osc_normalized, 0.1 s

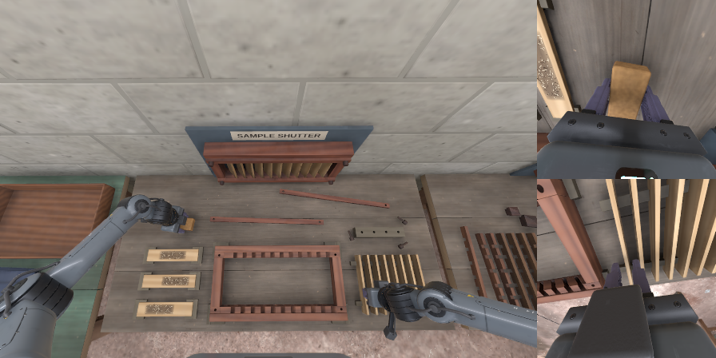R 119 -357 89, 0 0 -100, 0 -100 0, 23. L 374 360 24, 0 0 -100, 99 -13 0, 53. Base. Head 0 69. Camera 216 0 944, 36 0 -93, 0 -100 0

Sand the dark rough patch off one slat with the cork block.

[0.000, 0.000, 0.000, 0.000, 0.000, 0.000, 0.51, -0.091, 0.061, 0.028, 0.001, -0.001, 0.029, 0.08, 0.000, 0.000, 0.000, 0.000, 0.000]
